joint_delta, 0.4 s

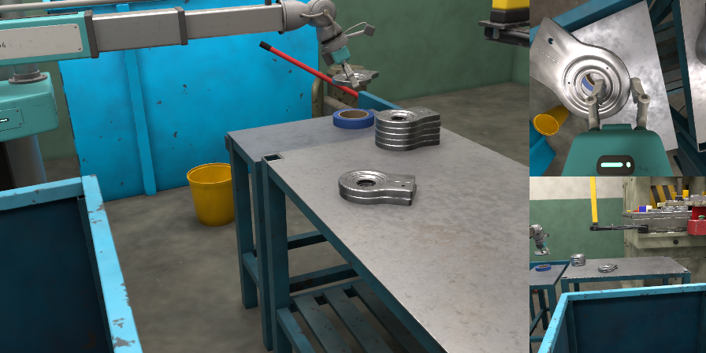R joints -84 181 215 -6 -65 14, 174 950 97, 14 41 -90, 95 -32 0, 35. Torso joints 367. Camera 1402 253 440, -87 31 -39, 36 93 -6

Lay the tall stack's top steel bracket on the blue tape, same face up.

R500500500501501500465 T452
